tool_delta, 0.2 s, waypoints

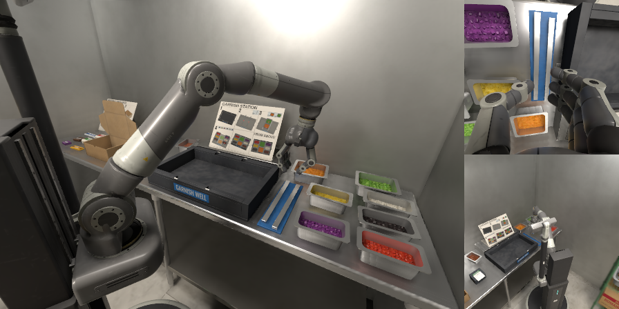R 247 374 734, -10 99 6, -85 -12 51, 28, tips 0 -27 176, 30 25 178, 0 25 178, -30 25 178. Base. Camera 572, 0 40 92, 100 -1 0

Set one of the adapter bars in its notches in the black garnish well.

R500498520500500500501t500500500i500500500m500500500r500500500
